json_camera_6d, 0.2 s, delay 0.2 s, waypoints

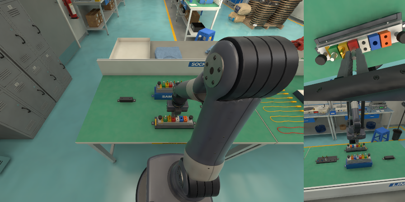R 138 87 704, 0 62 79, 100 0 0, 10. Base. Head 0 52. Camera 714, 0 -62 -78
{"arm": {"position": [0.138, 0.087, 0.704], "rotation": [0.002, -0.787, 0.617, 1.000, 0.001, -0.001], "gripper": 0.010}, "base": [0.000, 0.000, 0.000], "head": [0.001, 0.900]}

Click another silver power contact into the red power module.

{"arm": {"position": [0.137, 0.086, 0.707], "rotation": [0.003, -0.778, 0.628, 1.000, 0.003, -0.001], "gripper": 0.000}, "base": [0.000, 0.000, 0.000], "head": [0.006, 0.892]}
